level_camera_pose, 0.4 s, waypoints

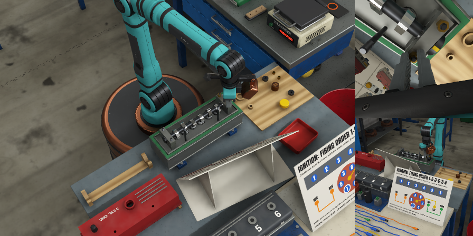R 106 1391 1063, 0 100 0, 6 0 100, 12. Camera 1553, -6 81 58, 100 7 0
R527848516500600500506500600012

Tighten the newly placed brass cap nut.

R527848516500600500586500551000
